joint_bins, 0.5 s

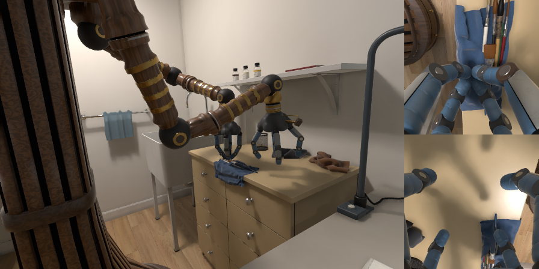R joints -38 21 45 101 -15 -109 -146, 666 -218 239, 10 0 -99, -70 71 -7, 134, tips 0 -81 179, 70 0 179, 0 72 179, -72 0 179. L joints 24 71 -112 98 67 -73 -54, 576 -3 202, 0 0 -100, 71 70 0, 8, tips 0 14 179, 14 0 178, 0 -14 179, -14 0 179. Torso joints 464. Base. Camera 0 -781 494, 48 86 -18, 86 -50 -7

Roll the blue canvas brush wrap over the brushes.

128 128 128 128 128 128 128 123 128 141 128 114 128 128 128 113 128 142 128 128 122 120 123 115 124 137 126 10 128 128 128 128 128 128 128 128 128 128 128 128 128 128 128 128
